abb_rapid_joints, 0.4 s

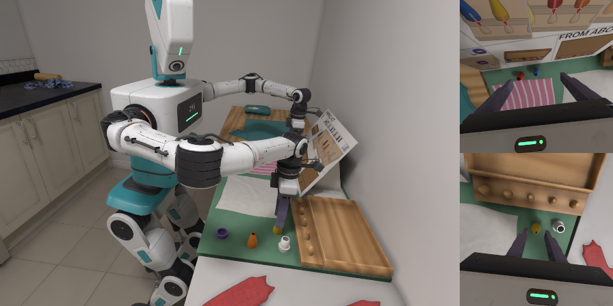R joints 97 30 -101 89 -84 82 -129, 500 -134 59, 0 0 -100, 14 -99 0, 45. L joints 99 48 -97 88 -84 90 -133, 514 285 104, 0 0 -100, 14 -99 0, 128. Torso joints 304. Base. Camera 475 -746 577, -21 87 -45, 96 26 5
T_ROB_R: MoveAbsJ [96.8,29.6,-101.3,89.1,-83.9,82.3,-129.4], vmax, fine, tool0;
T_ROB_R: g_MoveTo 44.7;
T_ROB_L: MoveAbsJ [99.1,48.3,-97.0,87.5,-83.7,90.0,-132.9], vmax, fine, tool0;
T_ROB_L: g_MoveTo 128.0;
Set_torso [303.5];
Set_base [0.0,0.0,0.0];

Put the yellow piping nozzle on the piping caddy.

T_ROB_R: MoveAbsJ [92.9,29.1,-103.2,88.5,-87.1,78.4,-129.5], vmax, fine, tool0;
Set_base [-0.1,0.0,0.0];
